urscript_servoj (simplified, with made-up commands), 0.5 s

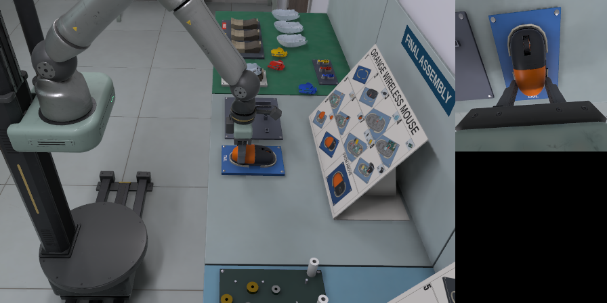R joints 8 40 -8 101 8 40 -20, 554 -127 837, 0 0 -100, -1 -100 0, 53. Torso joints 497. Base. Camera 494 -1045 1648, 2 75 -66, 100 0 2
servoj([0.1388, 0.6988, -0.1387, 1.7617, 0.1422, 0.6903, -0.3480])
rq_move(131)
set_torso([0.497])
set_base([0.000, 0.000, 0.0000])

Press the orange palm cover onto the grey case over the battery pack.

servoj([0.1424, 0.7231, -0.1341, 1.7582, 0.1454, 0.6696, -0.3504])
rq_move(146)
